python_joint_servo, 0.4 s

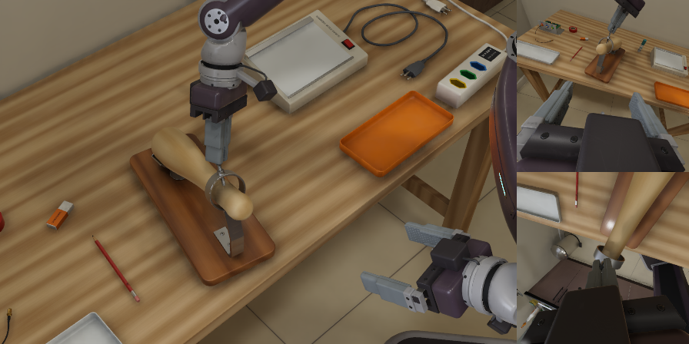R joints -10 52 12 64 30 49 12, 577 -8 243, 4 39 -92, -36 -85 -38, 5. L joints 58 6 55 132 -86 -64 -13, 303 198 291, 73 -51 -44, -56 -83 3, 94. Torso joints 854. Camera 416 762 1083, 8 -66 -75, -99 -11 -1
right.servo_j([-0.180, 0.912, 0.213, 1.124, 0.531, 0.851, 0.212])
right.gripper.move(0.005)
left.servo_j([1.010, 0.108, 0.957, 2.304, -1.508, -1.116, -0.228])
left.gripper.move(0.094)
torso.move(0.854)

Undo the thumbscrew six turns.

right.servo_j([-0.179, 0.884, 0.279, 1.075, 0.528, 0.860, -0.738])
right.gripper.move(0.009)
